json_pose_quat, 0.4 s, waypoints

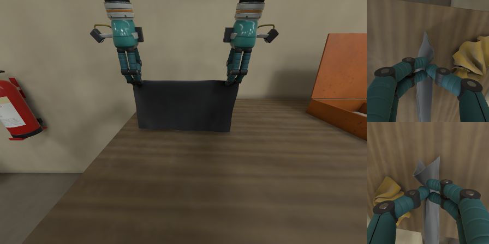R 608 -150 203, 21 1 -98, -98 1 -21, 0, tips 0 -7 142, 12 6 144, -12 8 145. L 607 146 203, 21 -1 -98, 98 2 21, 0, tips 0 6 142, 12 -7 144, -12 -8 144. Base. Head 0 28. Camera 199 0 270, 88 0 -47, 0 -100 0
{"right": {"position": [0.608, -0.150, 0.203], "rotation": [0.077, -0.699, 0.708, -0.072], "gripper": 0.000, "thumb": [0.000, -0.007, 0.142], "index": [0.012, 0.006, 0.144], "middle": [-0.012, 0.008, 0.145]}, "left": {"position": [0.607, 0.146, 0.203], "rotation": [0.078, 0.698, 0.708, 0.069], "gripper": 0.000, "thumb": [0.000, 0.006, 0.142], "index": [0.012, -0.007, 0.144], "middle": [-0.012, -0.008, 0.144]}, "base": [0.000, 0.000, 0.000], "head": [0.001, 0.489]}

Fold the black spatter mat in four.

{"right": {"thumb": [0.000, 0.009, 0.133], "index": [0.012, -0.007, 0.138], "middle": [-0.012, -0.008, 0.137]}, "left": {"thumb": [0.000, -0.011, 0.132], "index": [0.012, 0.007, 0.138], "middle": [-0.012, 0.006, 0.138]}}
